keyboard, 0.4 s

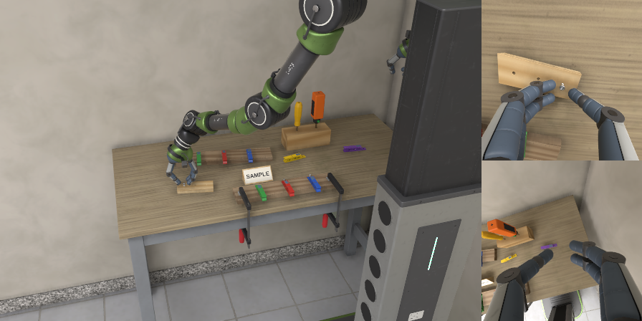R 571 676 1676, -8 87 49, 100 6 6, 25, tips 0 -22 145, 12 20 146, -12 21 146. L -216 1001 1455, 3 100 1, -97 4 -22, 19, tips 0 19 145, 12 -18 147, -12 -17 146. Base. Camera 1038, 0 53 85, 100 1 0

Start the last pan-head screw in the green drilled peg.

L> f1 s2 thumb 0 1 1
